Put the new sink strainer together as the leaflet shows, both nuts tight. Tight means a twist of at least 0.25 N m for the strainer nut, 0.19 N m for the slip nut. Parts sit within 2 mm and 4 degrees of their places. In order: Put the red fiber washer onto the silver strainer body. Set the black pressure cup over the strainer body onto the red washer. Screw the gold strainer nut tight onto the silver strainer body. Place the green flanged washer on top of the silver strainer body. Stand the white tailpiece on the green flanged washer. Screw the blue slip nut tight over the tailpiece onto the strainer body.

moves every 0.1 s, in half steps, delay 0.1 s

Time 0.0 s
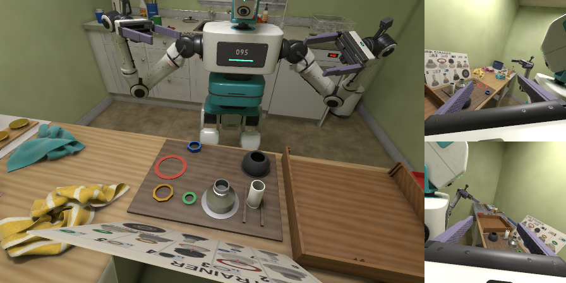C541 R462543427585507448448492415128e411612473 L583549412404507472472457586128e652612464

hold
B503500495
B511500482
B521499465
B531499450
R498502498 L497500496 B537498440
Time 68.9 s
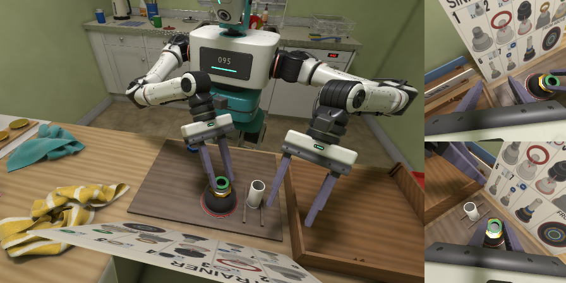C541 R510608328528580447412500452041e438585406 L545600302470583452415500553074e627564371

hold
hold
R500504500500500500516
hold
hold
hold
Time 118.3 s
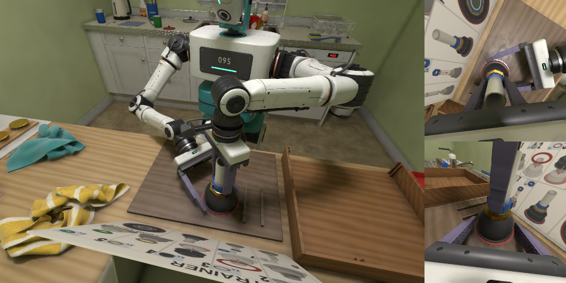C541 R511628328557541429422500438112e425614433 L509611330500600500456500590050e580549354

L500502500500520500500
L500502500500558500500
L500502500500586500500e500500500
L500502500500594500500
L500502500500594500500
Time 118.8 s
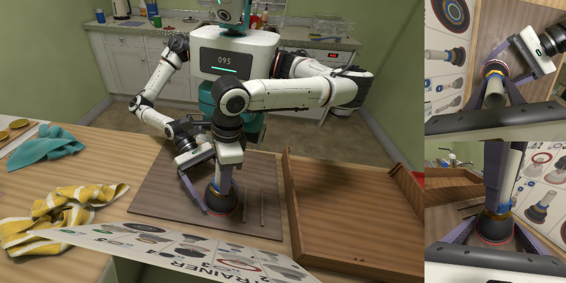C541 R511628328557541429422500438112e425614433 L509611330500600500493500600050e580549354

L500502500500594500500
L500502500500594500500
L500502500500592500500
L500502500500592500500
L500502502502594500500
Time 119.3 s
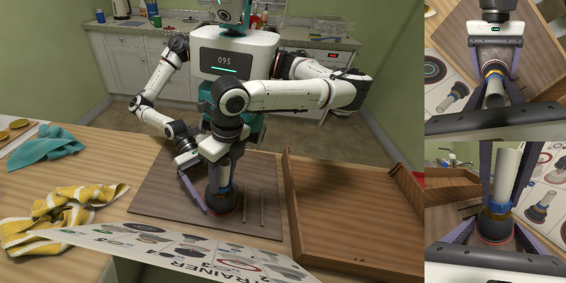C541 R511628328557541429422500438112e425615433 L509611330500600500574500568050e580551354

L500502502502594500500
L500502502500594500500
L500502502502594500500e500500500
L500502502502594500500
L500502502500572500500
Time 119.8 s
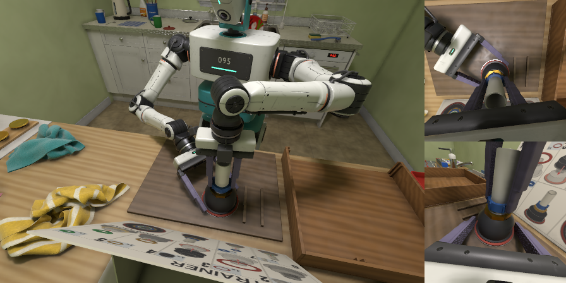C541 R511628328557541429422500438112e425614433 L509611330500600500599500484050e580553353

L500502502502536500500
hold
hold
R498506500502496502516 L502502500500506500520
hold
hold
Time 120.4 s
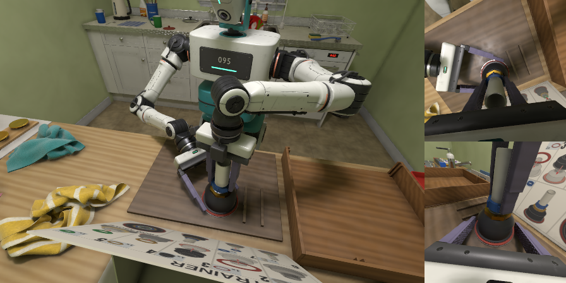C541 R511628328555542428421500439112e425615433 L509611330500600500590500455050e580553353

hold
hold
hold
R496504503 L498494500
R486492516 L498474500
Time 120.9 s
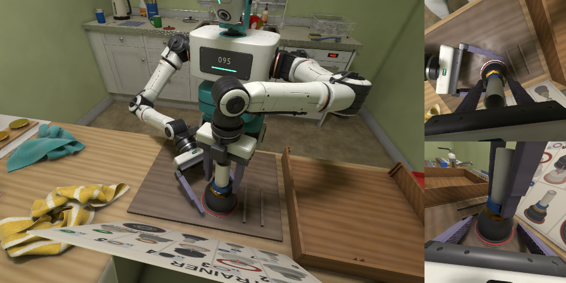C541 R511628328556542429422500438128e425614433 L510611330500600500588500453070e580553353

R476476530 L500450500
R467458539 L500430500
R462450546 L500420500
R459444552 L500418500e486452512
R455438555 L502420502e490442518
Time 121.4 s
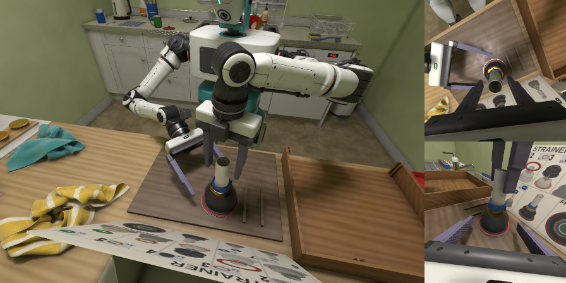C541 R502619338556543429422500438128e417612438 L509594330500600500588500453070e578547355

R456436557 L510422517e503438522
R457438555 L521426533e520440523
R466448543 L536440551e542446526
R476464530 L543456563e554458527
R488480514 L538472555e548470523
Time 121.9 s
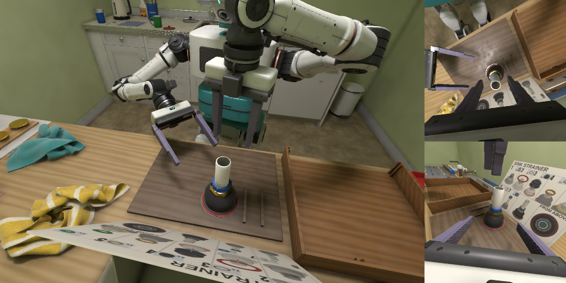C541 R491603352556543429422500438128e404603448 L515575339500600499588500453070e582530361

R495492505 L526482539e533474520
L513490522e518484512
L506496511e507494505
hold
R500500500
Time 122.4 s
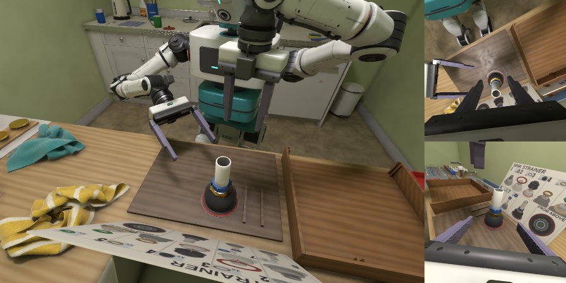C541 R490602354556543429422500438128e402601450 L520571346500600500588500453070e590525365

L500500500
hold
hold
hold
hold
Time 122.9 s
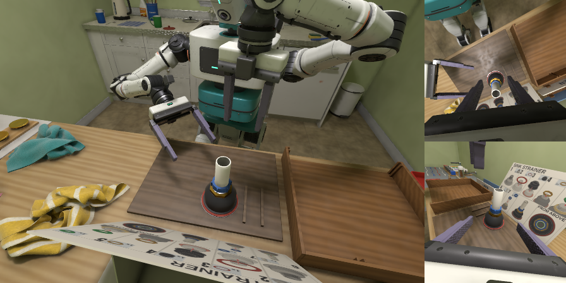C541 R490601354556543429422500438128e402601450 L520571346500600500588500453070e590525365

hold
hold
hold
hold
hold
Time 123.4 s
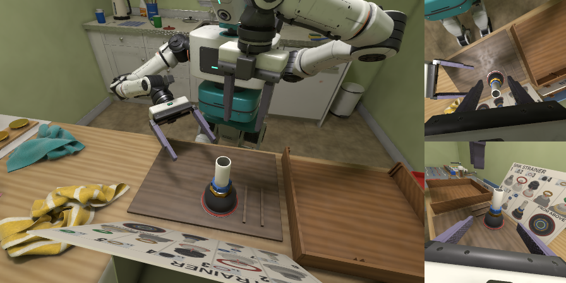C541 R490601354556543429422500438128e402601450 L520571346500600500588500453070e590525365

done
